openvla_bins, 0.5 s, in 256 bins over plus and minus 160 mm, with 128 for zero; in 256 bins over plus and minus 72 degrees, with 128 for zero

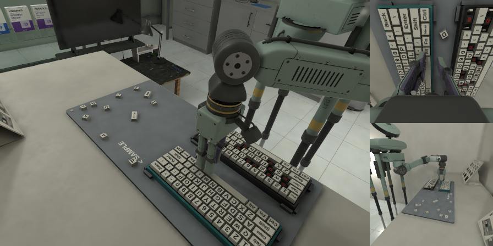R 59 84 506, -8 77 63, 71 -40 58, 26. Camera 440, 8 -78 -62

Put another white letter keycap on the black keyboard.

24 115 134 128 129 129 55
